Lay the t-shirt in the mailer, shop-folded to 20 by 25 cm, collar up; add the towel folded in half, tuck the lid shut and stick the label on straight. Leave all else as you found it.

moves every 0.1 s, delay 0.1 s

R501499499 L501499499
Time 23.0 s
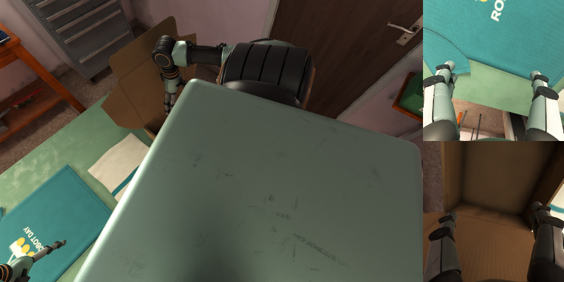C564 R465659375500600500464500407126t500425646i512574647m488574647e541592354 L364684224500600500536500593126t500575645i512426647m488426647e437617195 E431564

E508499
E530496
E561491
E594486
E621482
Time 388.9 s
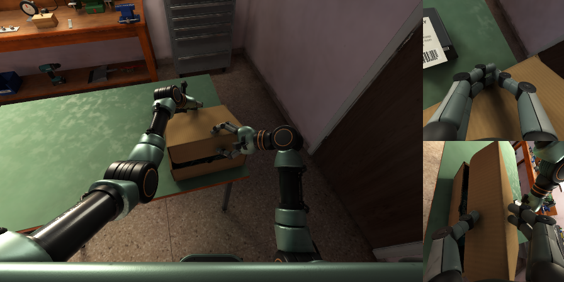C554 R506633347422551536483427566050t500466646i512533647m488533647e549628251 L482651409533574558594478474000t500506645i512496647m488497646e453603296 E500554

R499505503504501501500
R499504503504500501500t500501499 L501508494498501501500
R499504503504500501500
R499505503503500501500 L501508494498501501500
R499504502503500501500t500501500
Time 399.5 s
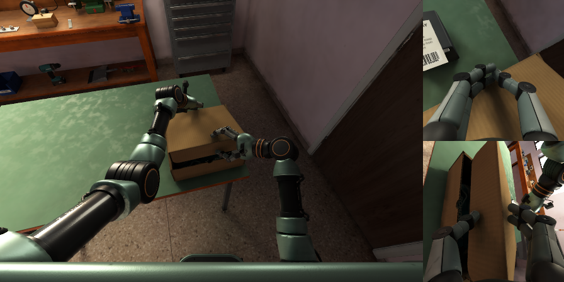C554 R505639348420544541486419557049t500467645i512533647m488533647e550629246 L483651408531575558594482473000t500506645i512496647m488497646e454603295 E500554

R500506498502500501500 L501509494498501501500
R500506498503500501500 L501509494498501502500
R500506499
R500506499502500500500 L501509494498500501500
R500507499502500501500t500500501 L501509494498500502500
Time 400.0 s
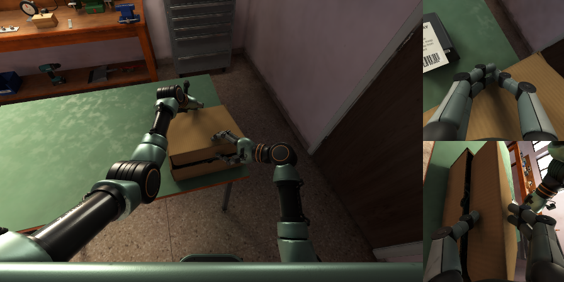C554 R505643347420542543486417554050t500466645i512533647m488533647e551629243 L483651408530576558595485471000t500506645i512496647m488497646e455603295 E500554

R500507499503500501500 L501509494498501502500
R500506499 L501509494
R500506499502500500500 L501509494498501501500
hold
hold
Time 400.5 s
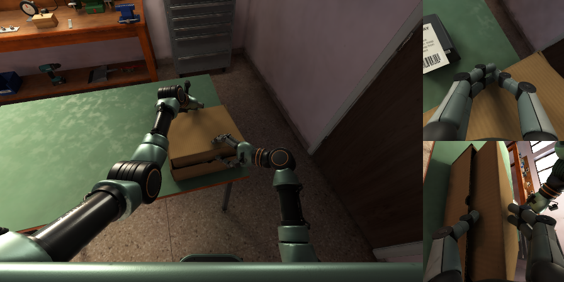C554 R506647346419539544487415551050t500466646i512533647m488533647e552629241 L483651408528576558595487471000t500506645i512496647m488497646e455603295 E500554

hold
hold
Rt500499500
Rt500499499
hold
hold
Rm500501500
hold
hold
Rm500499500
Rt500499501m500499500
hold
hold
hold
hold
hold
hold
hold
hold
hold
hold
hold
hold
hold
hold
hold
hold
Rt500499500
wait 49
R500498498495501499500
R500496497488501497500
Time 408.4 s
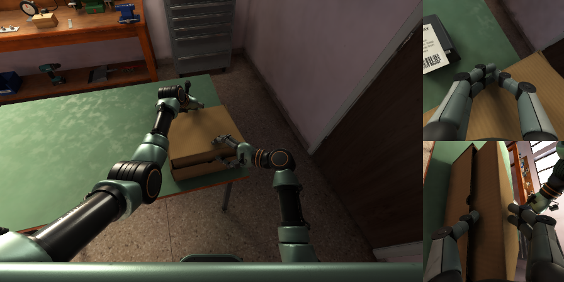C554 R506647346420540544487416552050t500466645i512533647m488533647e552629241 L483651408528576558595488471000t500506645i512496647m488497646e456603295 E500554

R500494497486501496500 L500509494497500501500
R500494497487501496500
R500495496487500496500i500499500
R500496496488500496500t500501500i500501500
R500497497489500496500t500501500i500501500 L501508494
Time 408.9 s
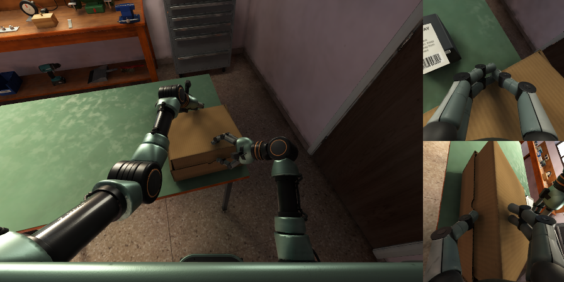C554 R506645344423554535483431570052t500465646i512533647m488534647e549628246 L483651408527577558595488471000t500506645i512496647m488497646e456602295 E500554

R500497497489501496500 L501508494498500501500
R501498497490500497500t500501500
R501499497491500497500m500497499
R501500497492500497500m500495499
R500500497493500498500 L501508495498501501500m500501500
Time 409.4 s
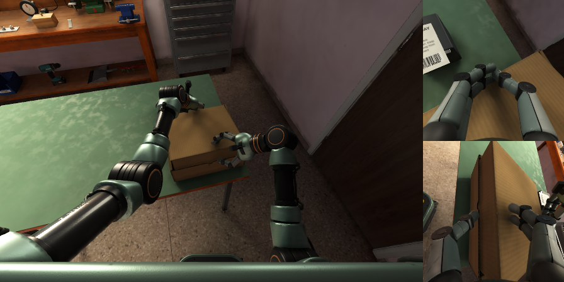C554 R507644343428565523479448583052t500466646i512533647m488537647e547627252 L483651408527577558595489471000t500506645i512496647m488497646e456602295 E500554

R500501497494500499500m500494499
R501503497495500499500 L501508495499500501500
R501505496497500499500m500494500 L501508495499500502500
R501507496497500499500m500495500 L501508494499500502500
R501509496 L501508494500500502500
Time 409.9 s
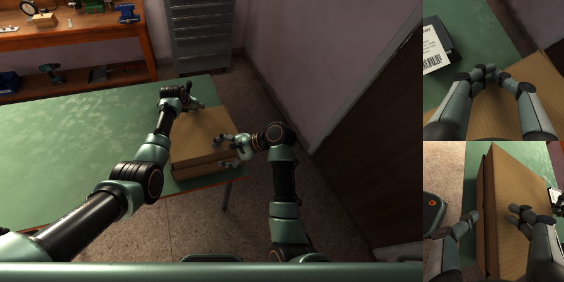C554 R507646341429569517478456587050t500466646i512533647m488533646e546627254 L483651408525577558595492470000t500506645i512496647m488497646e457602295 E500554

R501510496 L501508495500501502500
R501511496 L501508495500501502500t500497499
R500512496 L501508495500500503500
R500512497m500498500 L501508495500500503500
R501512497 L501508494500500502500t500498499
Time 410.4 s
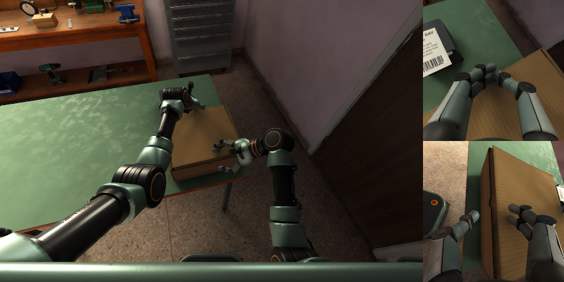C554 R507652339430569516478457588050t500466646i512533647m488532647e547627252 L483651407522576561595497470000t500506645i512496647m488497646e458604293 E500554

R501510498 L500508495500500502500
R500508498501500500500 L500508495
R500506498m500498500 L500507495499500501500
R500504499
Rm500499499 L500506495
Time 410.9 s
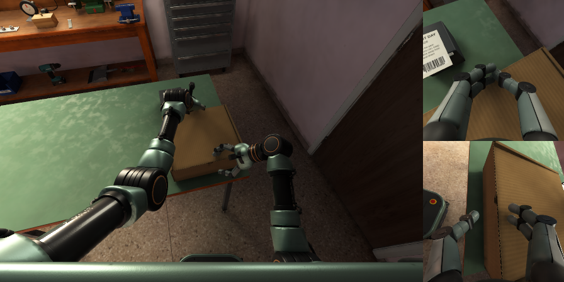C554 R507657338429569517478456587050t500466646i512533647m488532647e548628250 L484651407520576562595500470000t500506645i512496647m488497646e459605292 E500554

R500502499 L500504496
L499503496
R500503500 L499501497
Rm500498500
hold
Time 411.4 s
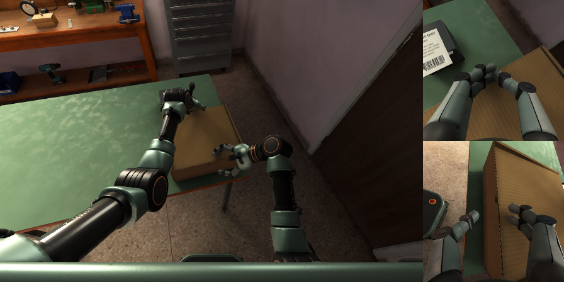C554 R507657339429569517478456587051t500466646i512533647m488533646e548628250 L484651406520576562595500470000t500506645i512496647m488497646e459605292 E500554

Rm500498501
hold
Rm500497501
hold
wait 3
Rm500496500
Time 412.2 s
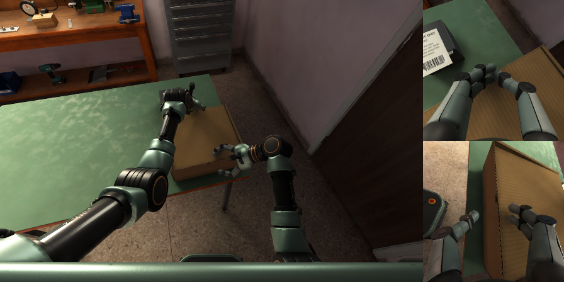C554 R508657339429569517478455587051t500466646i512533647m488534647e548628250 L484651406520576562595500470000t500506645i512496647m488497646e459605292 E500554

hold
hold
Rm500495500
hold
hold
hold
Rm500495500
hold
Rm500494500
hold
hold
hold
hold
hold
Rm500494499
hold
hold
hold
hold
hold
Rm500493500
hold
hold
Rm500493499
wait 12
Rm500493499
hold
hold
hold
hold
hold
hold
Rm500492499
hold
hold
R500502498
hold
hold
hold
hold
hold
hold
hold
hold
hold
hold
Rm500492500
hold
hold
hold
Rm500491499
hold
hold
hold
Rm500491498
hold
hold
hold
hold
